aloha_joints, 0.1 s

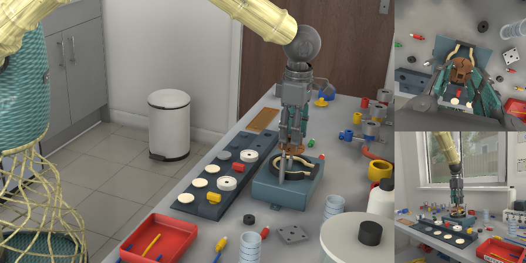R joints 132 8 2 75 -8 -57 26, 899 -300 160, 1 0 -100, -44 -90 -1, 42. Torso joints 554. Camera 680 -1482 747, -1 90 -45, 100 2 1
[2.310, 0.144, 0.037, 1.316, -0.144, -0.991, 0.448, 0.37, 0.554]

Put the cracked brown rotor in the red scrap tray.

[2.366, 0.156, 0.025, 1.346, -0.147, -1.016, 0.438, 0.32, 0.554]
